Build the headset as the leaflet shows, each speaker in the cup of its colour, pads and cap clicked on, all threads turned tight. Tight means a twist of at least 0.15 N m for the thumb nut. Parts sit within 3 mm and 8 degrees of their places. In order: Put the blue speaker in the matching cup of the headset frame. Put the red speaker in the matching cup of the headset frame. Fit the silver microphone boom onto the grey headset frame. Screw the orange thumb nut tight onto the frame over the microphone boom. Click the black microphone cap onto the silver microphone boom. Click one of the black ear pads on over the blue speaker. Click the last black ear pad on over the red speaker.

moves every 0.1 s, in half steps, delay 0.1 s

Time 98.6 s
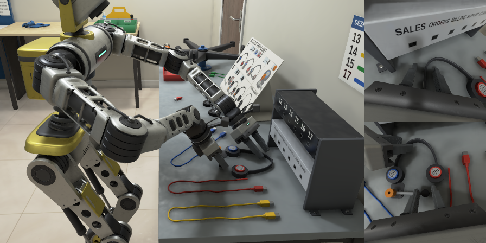C527 R534648467556582513524499403030e468585399 L572650485562564455440502420050e494591562

R502500501
hold
R500490500 L499490504500498500500
R500474500 L494470513501494502500
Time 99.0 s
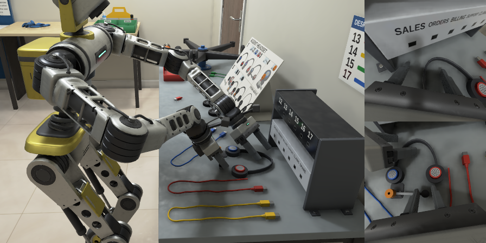C527 R534647467556582513524499403030e468585399 L572650485562564455440502420076e494591562

R502456492e499472489 L487456534501488504500
R504444478500502500500e493464481 L477452560503482505500e500472566
R509446461500504500500 L471460583503480505500e495470579
R513458447500504500500 L466472594502480507500
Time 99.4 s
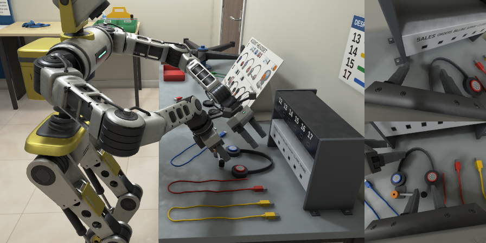C527 R535637464556582513523500403030e467580397 L568641495565566463449502414076e495587572

R513474447499504502500 L464486600502480507500
R510482457501504502500 L465492602502478507500
R507490473 L465496602502478507500
R503496488500502500500 L465500602502478507500
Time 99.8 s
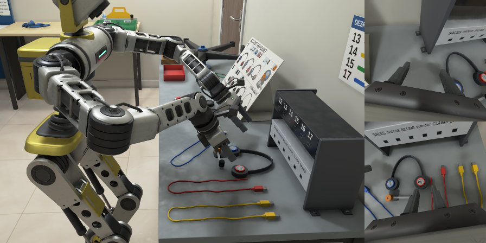C527 R537632453555582511520500402030e463576392 L561637516567570474463501407076e490584590

L463504602502478507500e460488570
L463504602502478507500e460484563
L465502602502478507500e454488562
L465504602502478509500e450488559
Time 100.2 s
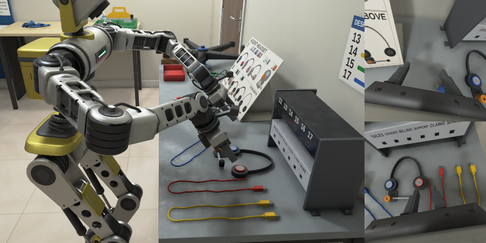C527 R538632453556582511519500402030e462576391 L553637538567573486479501402076e481582605

L463504602500478508500e447486556
L463502602500478506500e444486553
L463500602500478506500e440484550
L463500602500480506500
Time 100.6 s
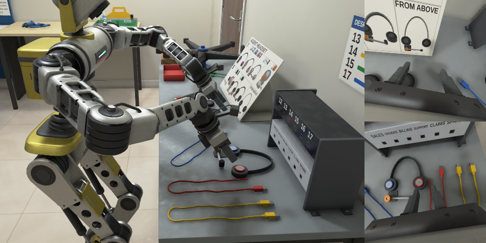C527 R538632453556582511519500402030e462576391 L545638561564577497496500400076e470579617

L464500600500480506500
L464500600500480508500
L465504596498480508500
L467510588498480506500
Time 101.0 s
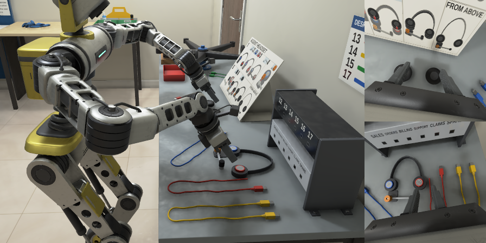C527 R538632453556582511519500402030e462575391 L537637583560580506511500401076e455575627

L472516569498482506500
L481520545499486504500
L489518524501490502500
L495510509
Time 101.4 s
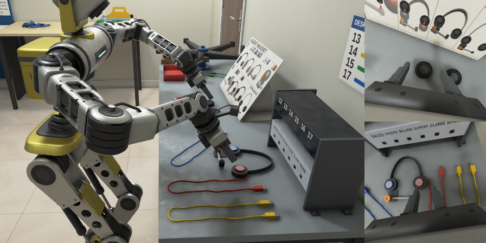C527 R538632453556582511519500402030e462575391 L531641596556582512522499403076e446574631

hold
hold
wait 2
L509508498
L514516496
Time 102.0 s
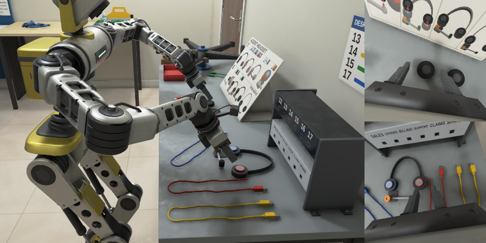C527 R538632453556582511519500402030e462575391 L531642596556582513524500403076e446574631

L512528495
L507536496
L505534497
L502524501
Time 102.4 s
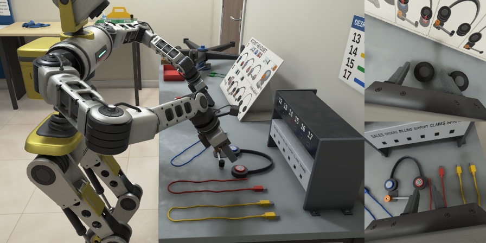C527 R538632453556582511519500402030e462575391 L534648595556582513524500403076e450576629

L500512500
L500504500
hold
hold
hold
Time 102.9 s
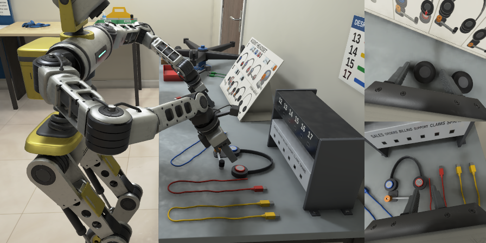C527 R538632453556582511519500402030e462575391 L534651595556582513524500403076e451577629

L500500500500500500460
L500500500500500500460
L500500500500500500460
L500500500500500500490
L500486494500502500490
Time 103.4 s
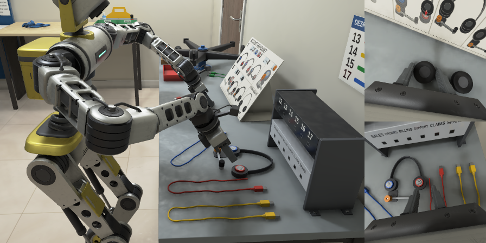C527 R538632453556582511519500402030e462575391 L534651595556582513524500403055e451577629

L500464485500506500490
L502446463500510500500
L504442433500514500500e521488493
L505448406500518500500e540492484
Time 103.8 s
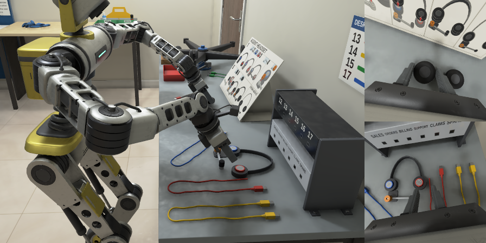C527 R538632453556582511519500402030e462575391 L534644592556582511520500402055e450576629

L507462394499520502500e553500475
R500500500 L506476390499520502500e561504467
L507484386500520500500
L507494386500520500500
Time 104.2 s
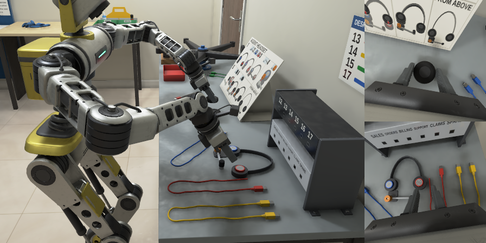C527 R538631453556582511519500402030e462576391 L535635570557582503506500400055e461575624

L507500386498522499500
L507504386498522499500
L507506384500522500500e564510435
L505506383500522500500e562506428
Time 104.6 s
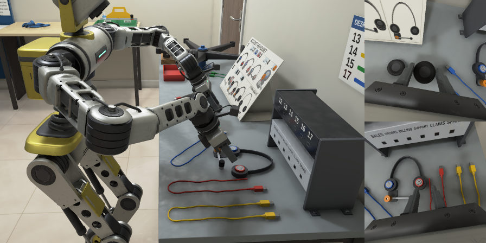C527 R538632453556582511519500402030e462576391 L537635545556582494490500401055e475579613

L505504385498522499500
L502502387498522499500
L502500387500522500500
L500502388501522498500e537506421
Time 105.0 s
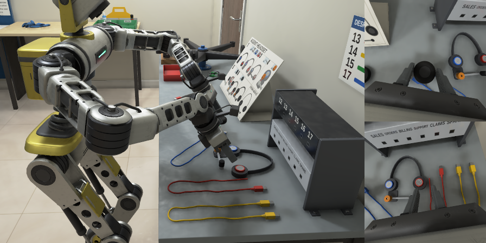C527 R538632453556582511519500402030e462576391 L538636520555582484474499404055e487581597

L500504396501520498500e530506423
L500510417498518499500e520508437
L499520444498514499500e511508461
L497520472500510500500e503510480
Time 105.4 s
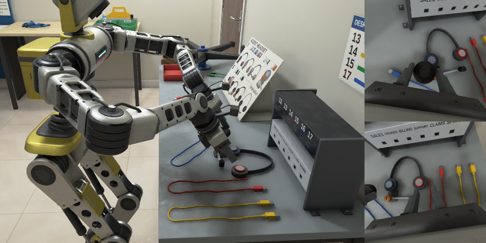C527 R538632453556582511519500402030e462576391 L538637498552582477459500409055e494582580

L498510491500504500500e500508494
hold
L500500500
hold
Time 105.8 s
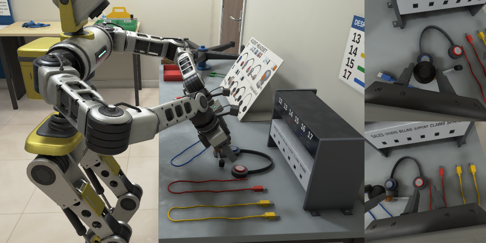C527 R538632453556582511519500402030e462576391 L538640494551582475456500410055e494584578

hold
L514502496
L526504489
L533510484
L533512486
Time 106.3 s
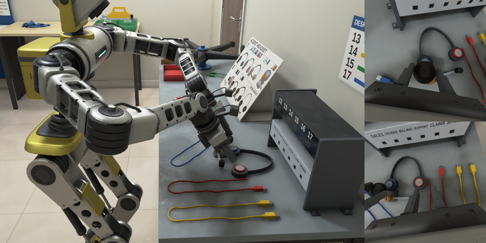C527 R538632453556582511519500402030e462576391 L541640493551582474456500410055e495584576

L526514489
L517516492
L507516496
L502514499
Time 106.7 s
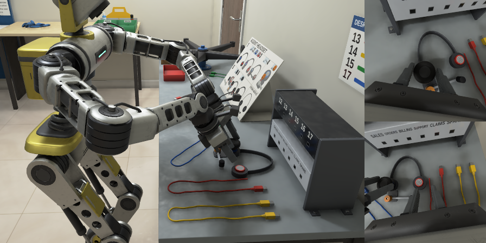C527 R538632453556582511519500402030e462576391 L546643490551582475456500410055e495585571

L500512500
L500512500
L500508500
hold
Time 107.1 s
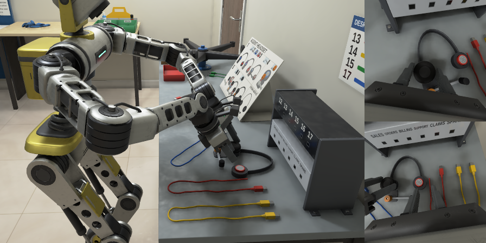C527 R538632453556582511519500402030e462576391 L547646490551582475456500410055e495587571

hold
L500512500
L498522501
L498532501
L497540503
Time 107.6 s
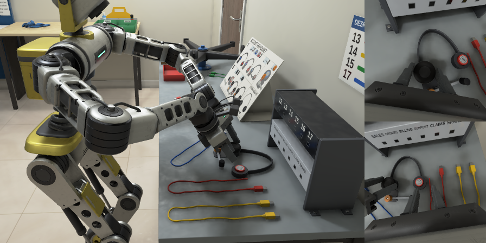C527 R537631453556582511519500402030e462575391 L547646490552581474456500410055e495588571

L497546503
L497550503
L497548503
hold
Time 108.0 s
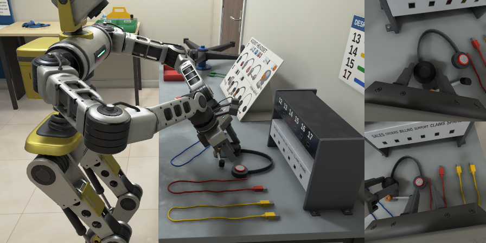C527 R537631453556582511519500402030e462576391 L547647490554580473455500410056e494589571

hold
hold
L498520501
L498502501
L499494502
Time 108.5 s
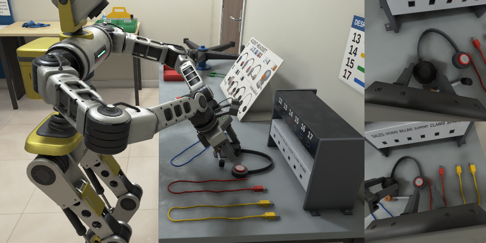C527 R537632453556582511519500402030e462576391 L547648490553581473455500411055e494589571

L500486500e504484499
hold
hold
hold
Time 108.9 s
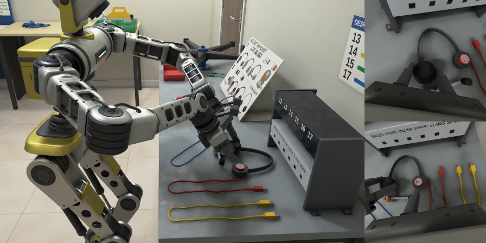C527 R537632453556582511519500402030e462576391 L547646490551582475456500410055e495587571

hold
hold
L500506500
L500512500
L500510500
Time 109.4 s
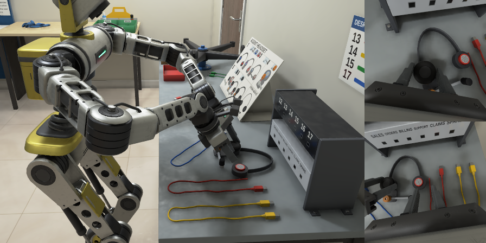C527 R538632453556582511519500402030e462576391 L547647490551582475456500410055e495587571

hold
hold
L499502502500500500521
hold
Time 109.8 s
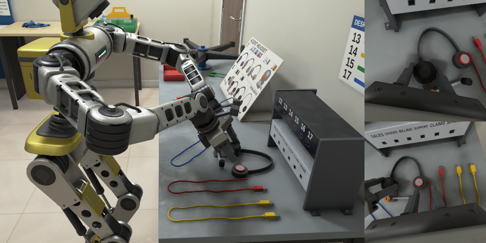C527 R538632453556582511519500402030e462576391 L547648490551582474456500410057e495588570

hold
hold
R499498496 L500496500
R497484481 L498478506500498500500
R494466461 L498458520500494500500
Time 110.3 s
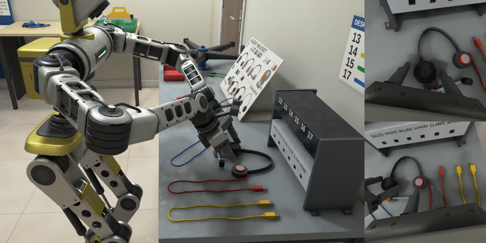C527 R537632453555582511519500402030e462576391 L547648490551582474456500410076e495588571

R490450439 L494454550500488500500
R487446426 L490460580500484500500
R490454433 L489474599500482500500
R494470453 L488488604500482500500e473484582
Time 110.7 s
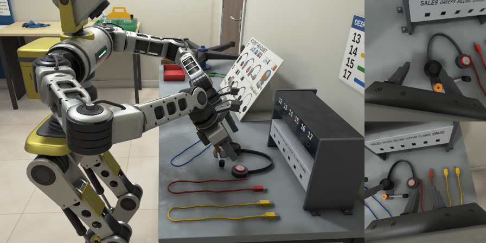C527 R536622441556582511519500402030e453571385 L545639500553582478463500407076e494583580

R498484477 L487496606501482502500
R498496491 L487498606501482502500
L487498606500482500500
L486498608500482500500
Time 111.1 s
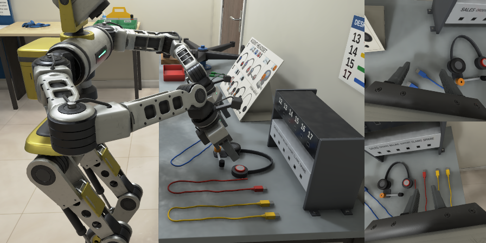C527 R535618434556582511519500402030e448570382 L542637523555582486476500403076e487581598

L486498608500482500500e448486567
L487498606500482500500e445480564
L487498606500482500500
L486502604502482501500
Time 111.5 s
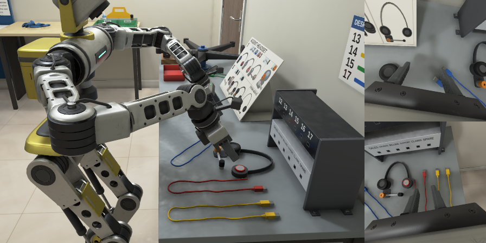C527 R535618434556582511519500402030e448570382 L540636544557582492487500401076e475578613

L488510596502482501500
L489518584500484500500
L494524559500488500500
L496528530500492500500
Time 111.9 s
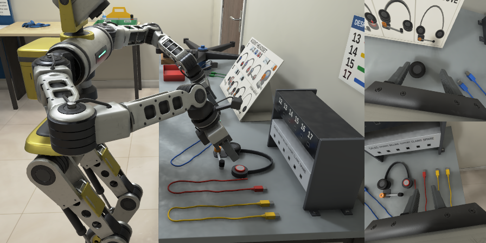C527 R535618434556582511519500402030e448570382 L537638568557582501502500400076e462577623

L499520512
hold
hold
hold
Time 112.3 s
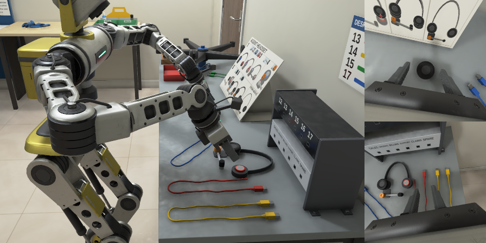C527 R535618434556582511519500402030e448570382 L536642572557582503506500400076e460578624

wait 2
L505506495500498500500
L510516493
L510530493
L507536496
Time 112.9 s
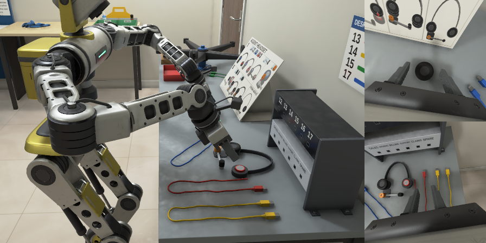C527 R535618434556582511519500402030e448570382 L538644571557582504507500400076e462579623

L503532497
L502522499
L500512500
hold
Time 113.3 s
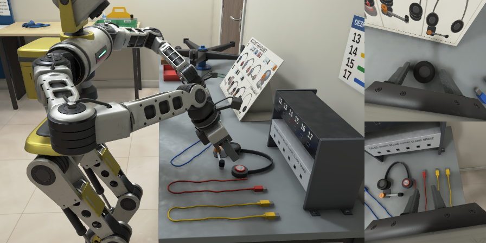C527 R535618434556582511519500402030e448570382 L538650570557582504507500400076e464581621

hold
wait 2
L500500500502500501460
L500500500502500501460
L500500500500500500460
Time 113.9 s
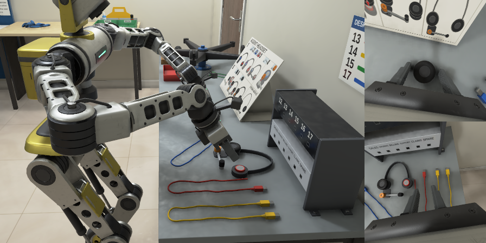C527 R535618434556582511519500402030e448570382 L538650570557582504506501400057e464582621

L500500500500500500490
L501488496500500500490
L501468488500504500490e504482501
L500450469500508500500
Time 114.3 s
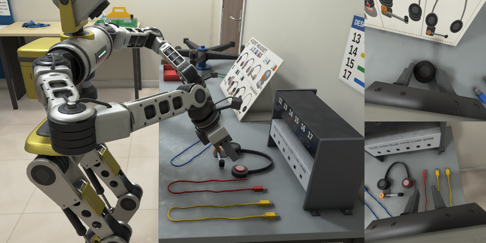C527 R535618434556582511519500402030e448570382 L538650570557582504506501400055e464581621

L502442442500512500500
L502448418499516502500
L502460403499518502500
L502474397500518500500e555498453
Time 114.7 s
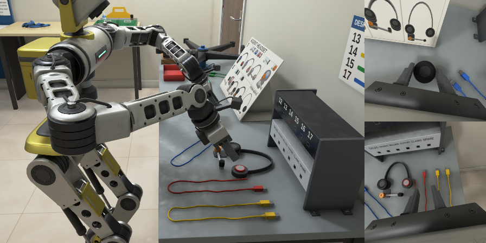C527 R535618434556582511519500402030e448570382 L539637556557582498496500400055e469578618

L503484393500518500500e557500445
L503492393500520500500e555504438
L503496393498520499500e549508437
L503500393498520499500e546508432
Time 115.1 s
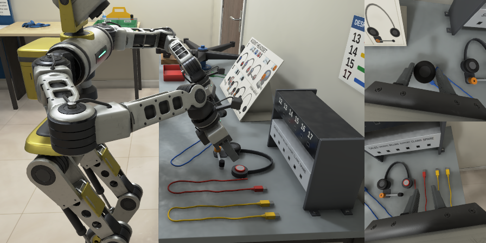C527 R535618434556582511519500402030e448570382 L539634533556582490482500402055e481578606

L503504393500522500500e543508429
L503504393501522498500e537510427
L503504393499522498500e532510422
L503504393498522499500e528506421
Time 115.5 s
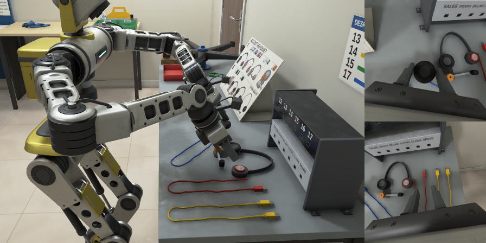C527 R535618434556582511519500402030e448570382 L540635509554582481466501406055e490580591

L503502393500520500500e525504418
L501500392500518500500e520504414
L499498392500518500500e514502413
L499502398498518499500
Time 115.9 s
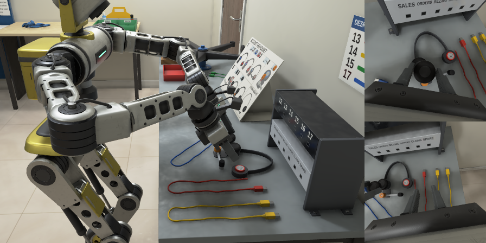C527 R535618434556582511519500402030e448570382 L541635486550582474453500412055e496581572

L499508406498516499500
L498516427500514500500
L498520454500512500500
L500518477500508500500
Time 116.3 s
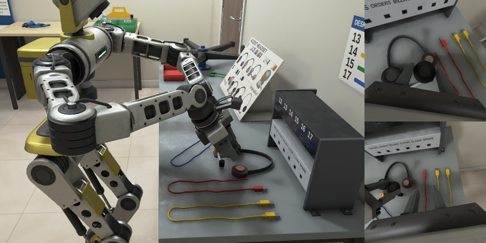C527 R535618434556582511519500402030e448570382 L540638467547582468443501418055e497583555

L500510492
hold
hold
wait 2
L510502493
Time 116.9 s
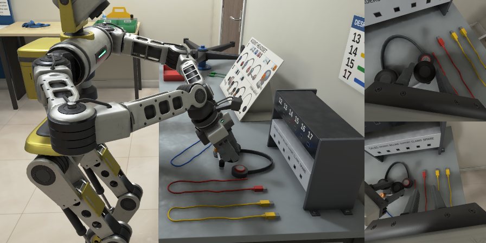C527 R535618434556582511519500402030e448570382 L540640466546582467441500419055e496584553

L521506483498500499500
L527510478
L527512478
L521512483
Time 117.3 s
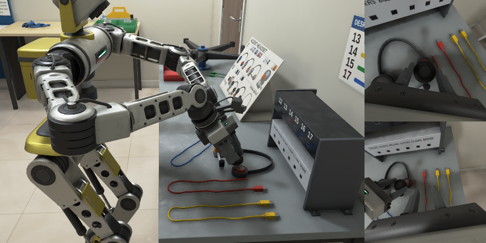C527 R535618434556582511519500402030e448570382 L544641463546582466441500419055e495585549

L515514490
L508514494
L502514499
L500514500
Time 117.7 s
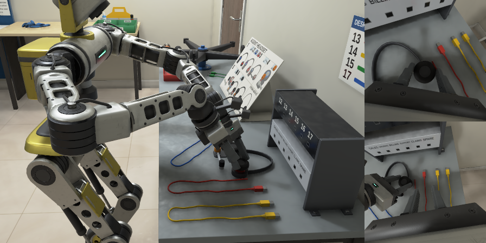C527 R535618434556582511519500402030e448570382 L548644460546582466441500419055e494587544

L500514500
L500508500
hold
hold
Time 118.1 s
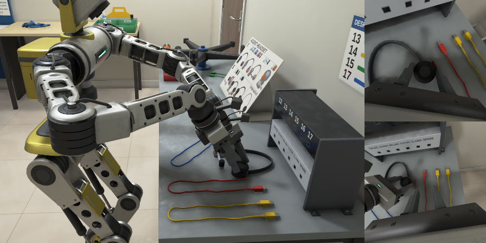C527 R535618434556582511519500402030e448570382 L548646460546582466441500419055e494588544

hold
L499512502
L499524502
L498532501
L497540503
L497544503
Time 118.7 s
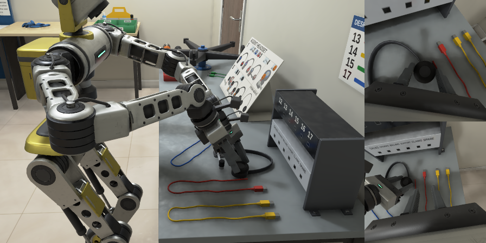C527 R534618434556582511519500402030e448570382 L548646460548581465441500419055e494588544

L497548503
L497546503
hold
R504502499
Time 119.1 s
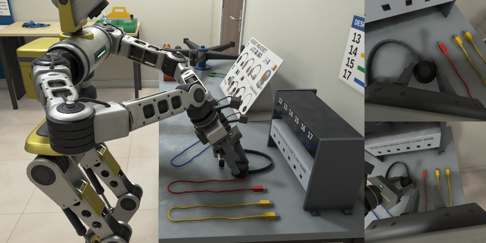C527 R534618434556582511519500402030e448570382 L548648460549580465441500419055e493589544

hold
hold
L498520501
L499502502
L499494502
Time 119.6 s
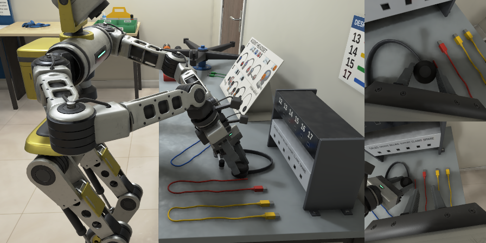C527 R534618434556582511519500402030e448570382 L548648460548581465441500419055e493589544

L500488500
L500488500
hold
L500498500
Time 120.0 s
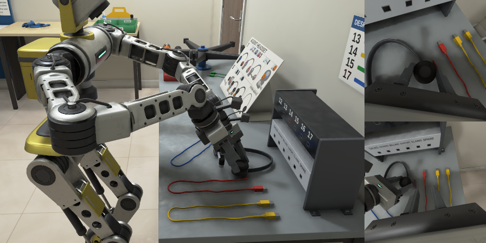C527 R535618434556582511519500402030e449570382 L548646460546582466441500419055e494588544

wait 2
L500506500
L500512500
L500512500
hold
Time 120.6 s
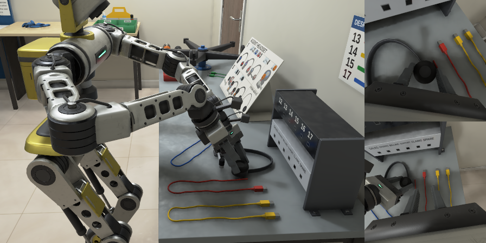C527 R535618434556582511519500402030e449570382 L548647460546582466441500419055e494589544

hold
hold
L500500500499500502516
hold
hold
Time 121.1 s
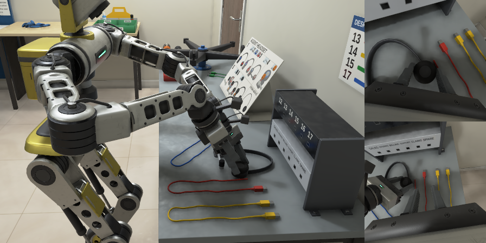C527 R535618434556582511519500402030e449570382 L548648460547582466441500419055e493589543

hold
L498490499
L500472500
L501448504
